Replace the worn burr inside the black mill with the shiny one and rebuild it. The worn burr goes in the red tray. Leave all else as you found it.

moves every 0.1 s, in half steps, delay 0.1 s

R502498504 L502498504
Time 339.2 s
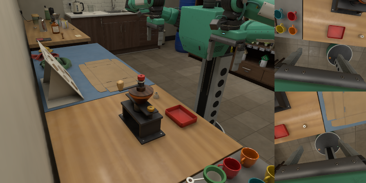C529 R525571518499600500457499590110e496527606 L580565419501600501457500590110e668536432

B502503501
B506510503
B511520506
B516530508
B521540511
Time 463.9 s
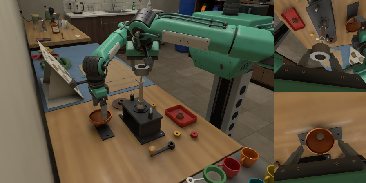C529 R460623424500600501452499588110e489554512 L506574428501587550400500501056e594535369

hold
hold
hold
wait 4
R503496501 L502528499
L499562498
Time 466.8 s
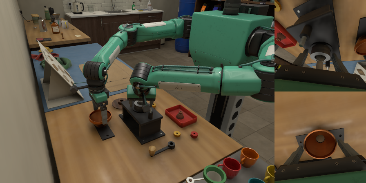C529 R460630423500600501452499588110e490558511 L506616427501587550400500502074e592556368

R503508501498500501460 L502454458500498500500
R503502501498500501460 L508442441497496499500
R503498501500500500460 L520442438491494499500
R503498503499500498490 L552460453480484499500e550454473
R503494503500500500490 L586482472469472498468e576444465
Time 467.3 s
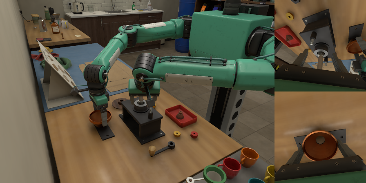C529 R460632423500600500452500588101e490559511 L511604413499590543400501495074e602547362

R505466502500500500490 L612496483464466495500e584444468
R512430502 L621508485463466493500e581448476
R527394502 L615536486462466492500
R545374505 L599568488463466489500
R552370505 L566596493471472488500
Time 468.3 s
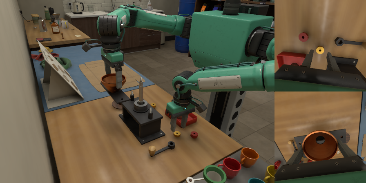C529 R480580424500600500452500588101e490531518 L545634407500600500410500456042e615544357

R578408505e518446497
R591442506
R585474507500498500500
R571488506
R545496504
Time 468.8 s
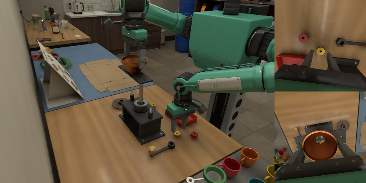C529 R502567425500600500451500587101e493522518 L545634407500600500410500456042e615544357

R519496503
R505496502
hold
hold
hold
R507526506
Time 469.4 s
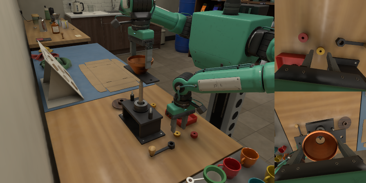C529 R504567425500600500451500587101e493522518 L545634407500600500410500456042e615544357

R511562506 L501498502
R509588505
R503594503e487546499
R500590504e489540500
R502574504
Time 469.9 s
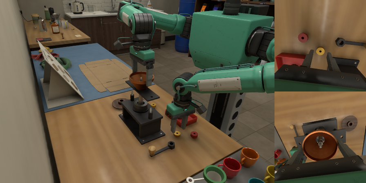C529 R505590425500600500451500587101e490532518 L545634407500600501410500456042e615544357

R502546506
R502518504
R502506504
R503506501
hold
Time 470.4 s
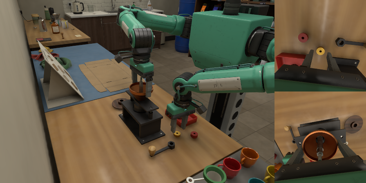C529 R505598425500600500451500587101e489536518 L545634407500600500410500456042e615544357

hold
R502494504498500501500
hold
hold
R501504502
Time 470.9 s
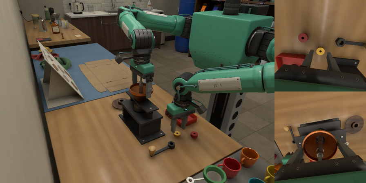C529 R505599425500600499451500587101e489536518 L545634407500600500410500456042e615544357

R501512502
R502512504
R502508504500500500510
hold
hold
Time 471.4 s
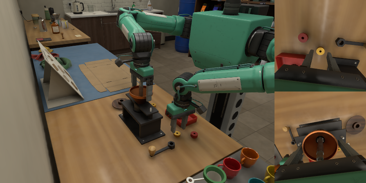C529 R505602425500600499451500587110e489538518 L545634407500600500410500456042e615544357

hold
R501494502
R501466502
R502432504
R502404506
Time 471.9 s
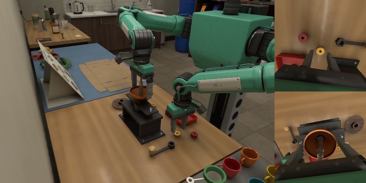C529 R505594425500600499451500587110e489535518 L545634407500600501410500456042e615544357

R505394513500496500500
R518424538500486500500
R530470563500476500460e489482548
R536524583500470500460
R538566588500466500460
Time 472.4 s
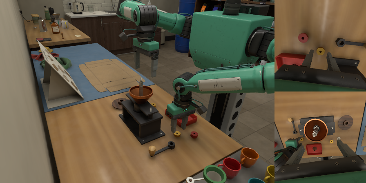C529 R511581437500600499438500579080e488528528 L546634407500600501410500456042e615544357

R538594582500464500462
R535606570500464500500
R530610557502466499500e482556531
R525616552502466499500e486556525
R525618550500466500500e489560522
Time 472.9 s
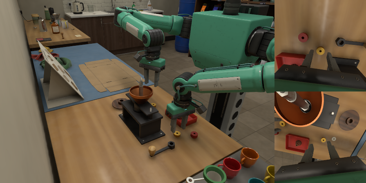C529 R519611455500600500416500553042e482542540 L545634407500600500410500456042e615544357

R524612549500468500500
R519596537500472500500
R512574525500478500500
R508540514500488500500
R504512505
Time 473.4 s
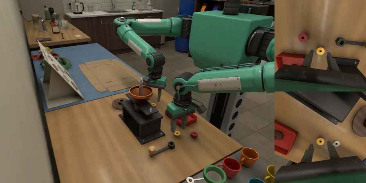C529 R523634464500600500406500533042e480555543 L545634407500600500410500456042e615544357

hold
hold
hold
R501498502
R499500503
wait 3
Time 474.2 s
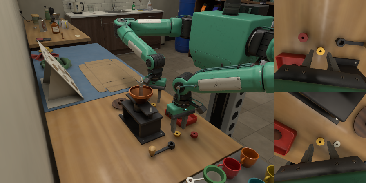C529 R523634464500600500406500533042e480555543 L545634407500600500410500456042e615544357

R502524499 L501524502
R502548499 L503548501
R501540502 L503540501
R501516502498500501460 L501516502498500501460
R503502501498500501460 L501500502498500501460
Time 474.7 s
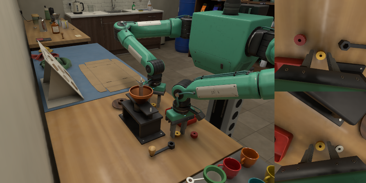C529 R523642463500600500406500533041e481559543 L545642407500600500410500456040e614549357

R503498501500500500460 L503498501500500500460
hold
R500494500 L501492502500502500500
R500472500500496500500 L499464503500510500500e501478502
R496444500500494500500 L494430502500520500500e505458502
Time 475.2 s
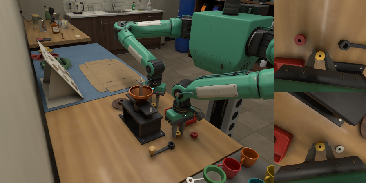C529 R523640463500600500405500532027e481558543 L545639407500600500409500459027e614547357

R483416490498490501500 L488396503501536502500
R470400480498488501500e503442501 L478374505501548502500
R463396472500488500500 L458374504500552500500
R457398468500486500500 L438382506500552500500
R449404465499486498500 L421394506500544500500
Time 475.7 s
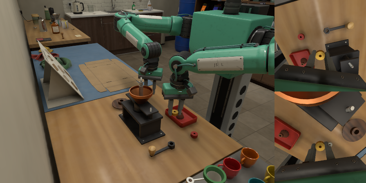C529 R515614457500600499402500521027e481544544 L536608408499600501400499500027e613533359

R444408462497488499500 L414404507500530500500e441464537
R440412459498492501500 L421432506500516500500
R440420458 L435460505
R449448460500498500500e508478473 L462484502
R459476467 L485494500
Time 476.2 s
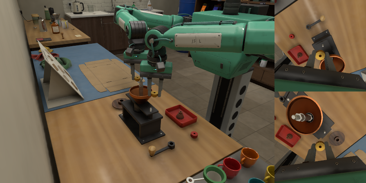C529 R499593446502600499401502515027e483536539 L517593409500600502401500515027e600527367

R475492480
R491498493
L503498503
R501498502
hold
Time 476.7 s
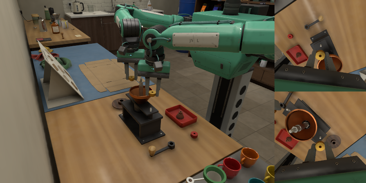C529 R495592443501600499401501515027e483536537 L516593409499600502401499515027e600527367

hold
hold
hold
R503498503
R505498502
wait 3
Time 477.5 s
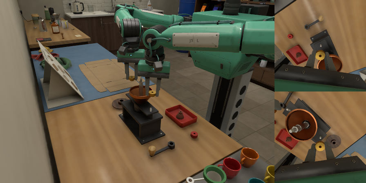C529 R495592443501600499401501515027e483536537 L516593409499600502401499515027e600527367

R503524501 L500522500
R503548503 L499548498
R503560501497500499500 L499560498e488528498
R503554501 L500556500e489522500
R503536503 L503536503e493520499
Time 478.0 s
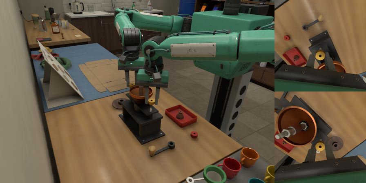C529 R495604443502600498401502515027e482542537 L516605408500600502401500515027e598532367

R503518503 L503518503e494514500
R503508501 L503508501
R503508501 L503510501
R503510501 L503512501
R503506501 L503510501
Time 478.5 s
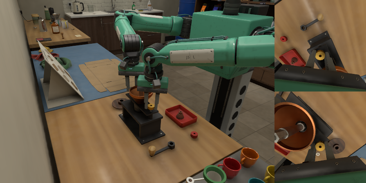C529 R495608443501600497401502515027e482544537 L516609408499600502401499515027e598535367

R503500501
R503500501
hold
hold
R503500501501548497500 L505500502501548502500
R504500500500594496500 L505500502502594504500e502516495
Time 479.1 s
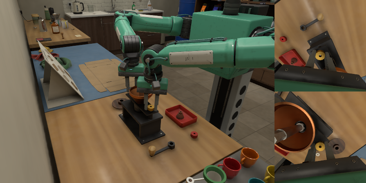C529 R495608443501600497404502528027e482544537 L515609408499600502404499528027e598536366

R504500500500612494500e501494497 L505500502502612506500
R504500500499616492500 L505500502501616508500
R503500501499616492500 L505500502501616508500
R503500501498612490500e499498503 L505500502502614506500e506522493
R503500501499614492500 L505500502500616506500
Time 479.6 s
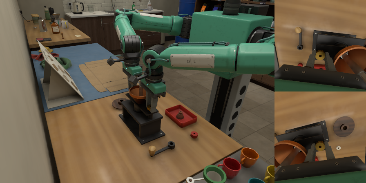C529 R495608443501600496478504597027e482541537 L515609408498600504478496597027e599540365

R503500501501614491500 L505500502500614506500e504520494
R503500501501612493500 L505500502498614505500
R503500501503614492500 L505500502498616505500e499514498
R503500501503614492500 L504500500496614506500
R503500503504614494500e504486490 L504500500496616506500
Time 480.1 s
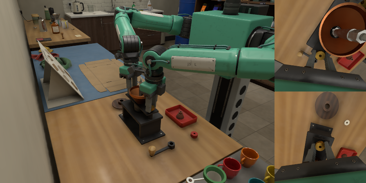C529 R495608443503600494575502566027e483538538 L515609409497600506575498567027e600543364

R505500502506614493500 L504500500496616506500
R505500502505614491500 L504500500494614507500e496506502
R505500502505612491500 L504500500495614509500
R505500502506612489500e504488490 L504500500495614509500
R507500501506614489500 L504500500497616508500
